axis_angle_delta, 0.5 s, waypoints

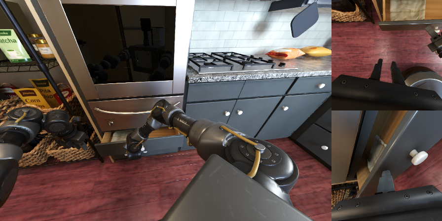R 650 -229 432, 75 -22 -62, -65 -38 -66, 0. L 676 9 617, 13 -5 -99, -77 -64 -7, 25. Camera 113 -61 1118, 58 -56 -59, -70 -72 0

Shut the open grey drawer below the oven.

right position: 4.8 -3.4 0.1; rotation: -0.57 -0.82 -0.04 5.5
left position: 0.0 0.0 0.0
